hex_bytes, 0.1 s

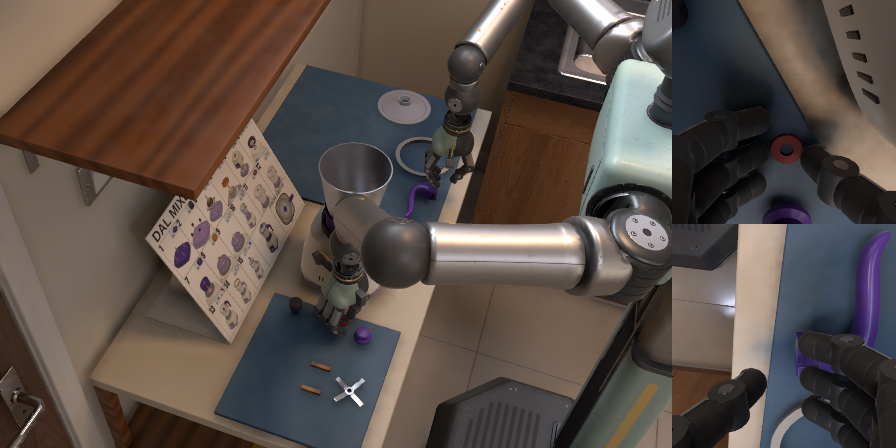R 311 1199 1256, 0 100 1, -99 0 13, 20, tips 0 -20 145, 23 18 146, 0 18 147, -23 18 146. L 74 1263 895, 0 100 1, 80 -1 60, 19, tips 0 20 145, 23 -18 147, 0 -18 146, -23 -18 147. Base. Camera 1291, 3 74 67, 100 -5 0

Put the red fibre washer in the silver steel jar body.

800800800800800800D6E800800800800800800800800800800800800800800800800800800DCF8007DB8028008257FF80081C7FF80081A7FF800800800
